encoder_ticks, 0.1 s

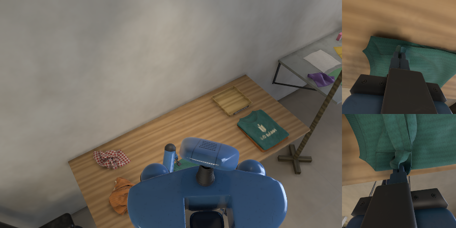R joints -46 0 98 0 -97 15, 334 41 873, 2 0 -100, 51 -86 0, 3. L joints -8 15 79 -1 -93 38, 530 156 873, 2 1 -100, 51 -86 0, 6. Torso joints 787. Base. Camera -544 123 2741, 64 1 -77, -2 -100 -3
1529,2049,3162,2042,942,2219,3,1958,2220,2947,2041,989,2483,6,787,0,0,2048

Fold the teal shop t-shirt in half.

1517,2056,3119,2047,975,2231,3,1969,2217,2914,2041,1020,2473,4,787,0,0,2048
